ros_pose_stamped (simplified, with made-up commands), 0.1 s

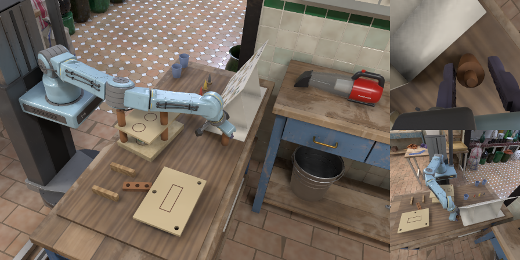R 795 62 82, 23 40 -89, 86 -50 -1, 39. Base. Camera 1038 -972 1049, -25 69 -68, 93 37 4
pose: {position: {x: 0.7951, y: 0.0621, z: 0.0822}, orientation: {x: -0.842, y: -0.484, z: -0.206, w: 0.121}}
gripper: {position: 0.0393}
base: {forward: 0.0000, left: 0.0000, turn_left: 0.000}

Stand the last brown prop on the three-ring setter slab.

pose: {position: {x: 0.7959, y: 0.0616, z: 0.0799}, orientation: {x: -0.842, y: -0.483, z: -0.206, w: 0.121}}
base: {forward: 0.0000, left: -0.0002, turn_left: 0.000}
